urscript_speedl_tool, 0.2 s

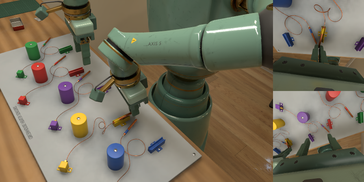R -135 404 576, 1 100 1, -46 0 89, 60. L 20 483 436, 18 98 9, -45 1 89, 4. Camera 521, 4 69 73, 100 -6 0

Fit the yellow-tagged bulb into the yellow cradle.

speedl(in_tool([0.000, 0.000, 0.000, 0.00, 0.00, 0.00]), a=5) # right
rq_move(115) # right
speedl(in_tool([0.001, 0.025, 0.030, -0.04, 0.49, -0.39]), a=5) # left
rq_move(254) # left
